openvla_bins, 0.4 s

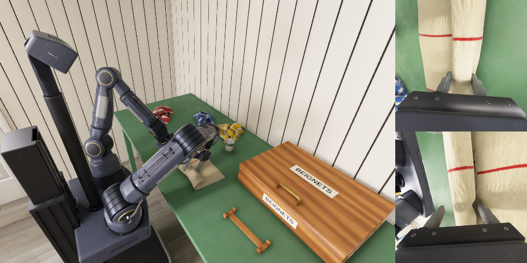R -33 190 1086, -44 86 24, 73 19 66, 80. L -129 126 1209, 33 66 67, -78 59 -19, 44. Base. Camera 794, -1 -84 -55

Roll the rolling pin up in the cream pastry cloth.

129 124 126 154 151 93 186 130 127 129 102 104 165 92 128 128 128
